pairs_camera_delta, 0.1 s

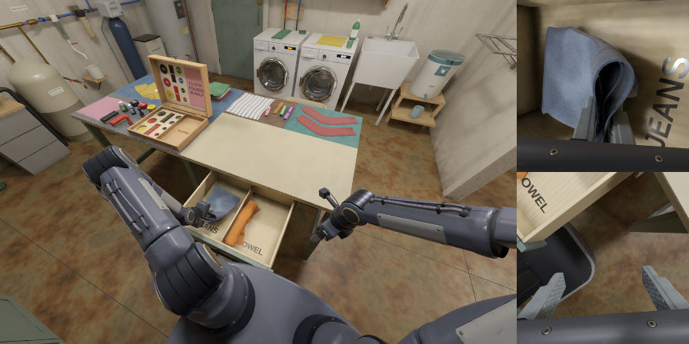R 227 203 639, -9 53 84, 81 -45 37, 90. L -241 204 932, 23 13 96, -34 94 -4, 14. Base. Head 24 50. Camera 1564, 0 -64 -77

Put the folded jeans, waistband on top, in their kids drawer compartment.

R: position x=+0 y=+0 z=+0 | L: position x=+0 y=+5 z=+3 rotation rx=-1.6 ry=-1.1 rz=+0.2 grip=-6 | base forward=+0 left=+0 turn_left=+0.0
